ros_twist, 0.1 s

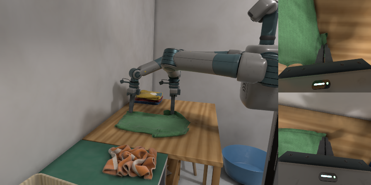R 785 -138 783, 10 5 -99, 1 -100 -5, 2. L 507 -193 789, -1 7 -100, 14 -99 -7, 4. Base. Camera 333 1152 1254, 28 -93 -24, -96 -30 1

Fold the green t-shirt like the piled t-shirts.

right_twist: {linear: {x: -0.007, y: 0.013, z: 0.020}, angular: {x: -0.15, y: -0.05, z: 0.01}}
right_gripper: {position: 0.000}
left_twist: {linear: {x: 0.004, y: 0.014, z: 0.040}, angular: {x: -0.15, y: -0.06, z: 0.00}}
left_gripper: {position: 0.007}
cmd_vel: {linear: {x: 0.000, y: 0.000}, angular: {z: 0.00}}
